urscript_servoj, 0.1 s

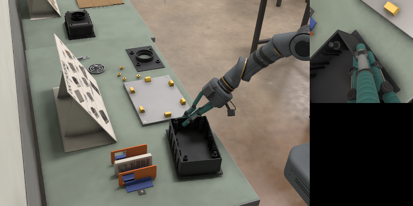R joints 60 -99 60 81 72 29 -118, 523 333 61, 14 65 -75, 98 -20 1, 9. Torso joints 828. Base. Camera -468 826 998, 74 -28 -61, -33 -94 2
servoj([1.0414, -1.7219, 1.0418, 1.4108, 1.2529, 0.5062, -2.0520])
rq_move(237)
set_torso([0.828])
set_base([0.000, 0.000, 0.0000])

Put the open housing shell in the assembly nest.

servoj([0.8215, -1.4750, 0.9825, 1.3947, 1.0311, 0.6178, -1.9484])
rq_move(254)
set_base([0.000, 0.000, 0.0001])
